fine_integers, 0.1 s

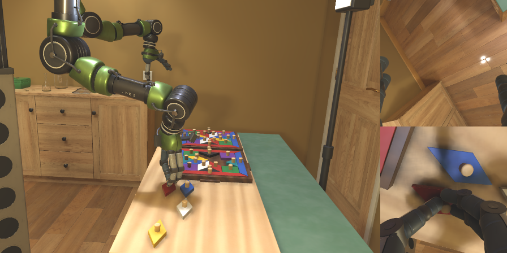R 238 -415 42, -2 -10 -99, -25 -96 11, 2, tips 0 -9 145, 12 5 145, -12 14 147. L 727 221 256, 48 0 -88, -88 0 -48, 126, tips 0 75 145, 12 -74 147, -12 -74 147. Base. Camera -350 -1049 427, 70 67 -25, 70 -71 4
23764,-41542,4234,30093,-3907,-157,188,0,-945,14501,1152,515,14505,-1151,1390,14669,72713,22056,25552,-19425,19432,-4940,12610,0,7519,14543,1151,-7410,14652,-1151,-7410,14652,0,0,0

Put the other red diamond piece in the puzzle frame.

23724,-41522,5383,30093,-3910,-155,0,0,-634,14395,1152,548,14573,-1152,795,14486,72716,22057,25550,-19420,19425,-4952,12610,0,7519,14543,1151,-7410,14652,-1152,-7410,14652,-6,4,1
